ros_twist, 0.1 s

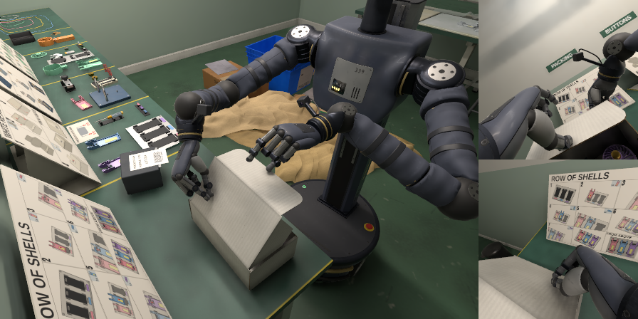R 694 -27 141, -13 65 -75, 99 2 -16, 0, tips 15 39 124, 17 51 125, 7 44 68, -10 41 60, -21 40 55. L 589 55 233, 70 -23 -67, -67 9 -73, 48, tips 15 -4 124, 15 -90 125, 6 -44 74, -10 -41 66, -22 -40 59. Base. Camera 962 373 670, -52 -54 -66, -71 70 -2

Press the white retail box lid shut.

right_twist: {linear: {x: -0.021, y: -0.002, z: -0.010}, angular: {x: 0.00, y: 0.00, z: 0.00}}
right_gripper: {position: 0.000}
right_thumb: {thumb_x: 0.000, thumb_y: 0.000, thumb_z: 0.000}
right_index: {index_x: 0.000, index_y: 0.000, index_z: 0.000}
right_middle: {middle_x: 0.000, middle_y: 0.000, middle_z: 0.000}
right_ring: {ring_x: 0.000, ring_y: 0.000, ring_z: 0.000}
right_little: {little_x: 0.000, little_y: 0.000, little_z: 0.000}
left_twist: {linear: {x: -0.029, y: 0.009, z: -0.063}, angular: {x: 0.03, y: -0.10, z: 0.00}}
left_gripper: {position: 0.048}
left_thumb: {thumb_x: 0.000, thumb_y: 0.000, thumb_z: 0.000}
left_index: {index_x: 0.000, index_y: 0.000, index_z: 0.000}
left_middle: {middle_x: 0.000, middle_y: 0.000, middle_z: 0.000}
left_ring: {ring_x: 0.000, ring_y: 0.000, ring_z: 0.000}
left_little: {little_x: 0.000, little_y: 0.000, little_z: 0.000}
cmd_vel: {linear: {x: 0.000, y: 0.000}, angular: {z: 0.00}}
